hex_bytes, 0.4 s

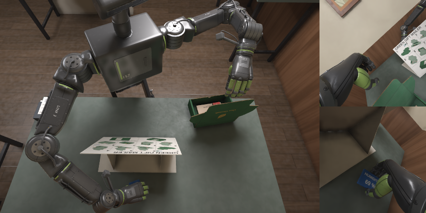R -107 928 28, 0 100 1, 95 -1 32, 51, tips 15 12 125, 21 78 126, 4 78 126, -12 77 121, -27 74 109. L 278 574 372, -8 94 -33, 22 34 92, 31, tips 15 -24 124, 21 -70 125, 4 -70 125, -13 -70 121, -27 -72 109. Base. Camera 1763, 1 89 46, 100 -1 0

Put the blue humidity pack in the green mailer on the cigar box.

8108163197F77FE7A5A0B80E80680180080080080C7EF7FB7F880E7FD8008008008058017FD800800800AE4800800800800800800800800800800800800800800800800800800
